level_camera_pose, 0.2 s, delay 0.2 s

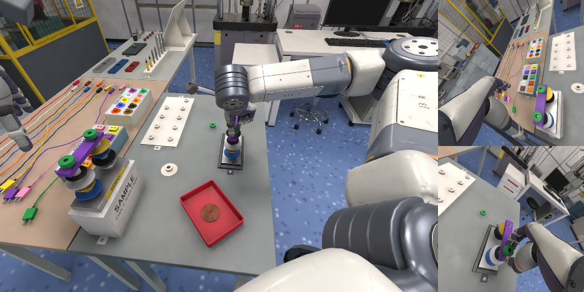R 45 401 479, -1 100 -1, 34 1 94, 18, tips 14 30 124, 24 64 125, 6 63 124, -10 40 63, -21 39 57. L -327 210 267, 0 100 0, 58 0 -81, 96, tips 15 12 123, 21 -106 124, 4 -106 125, -13 -107 122, -28 -104 102. Base. Head -36 45. Camera 539, 0 70 71, 100 0 0
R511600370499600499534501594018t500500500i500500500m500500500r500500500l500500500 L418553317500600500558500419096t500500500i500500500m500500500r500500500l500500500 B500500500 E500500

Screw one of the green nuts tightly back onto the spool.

R511600370500600500597500525003t503518494i498491497m499493497r500500495l501501497
